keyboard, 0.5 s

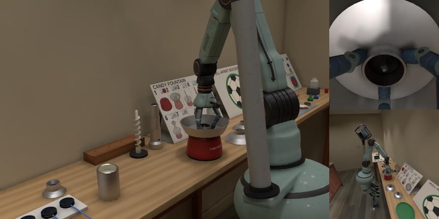R 155 444 1293, 0 100 1, -100 0 3, 50, tips 0 -32 145, 28 17 146, -29 17 146. Base. Camera 1369, -1 27 96, 100 3 0

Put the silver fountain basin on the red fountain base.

> f10 z2 thumb 0 -34 16 index 42 24 27 middle -43 27 28
